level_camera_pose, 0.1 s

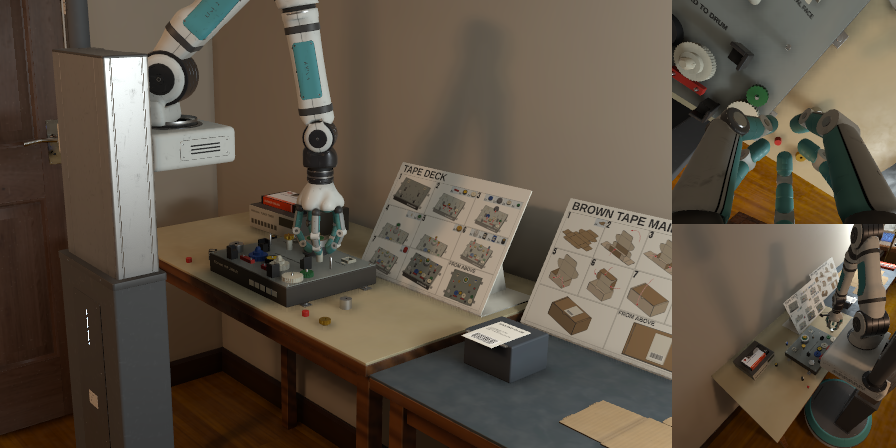R -33 550 1829, 0 100 0, 42 0 -91, 32, tips 0 -24 147, 23 -7 147, 14 19 146, -13 20 146, -23 -7 147. Base. Camera 1484, 0 26 96, 100 0 0
R492637707500600500542500409032t500500500i500500500m500500500r500500500l500500500 B500500500

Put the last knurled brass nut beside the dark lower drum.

R493637696500600500566500425032i501500500m500500501r500501501l500500501
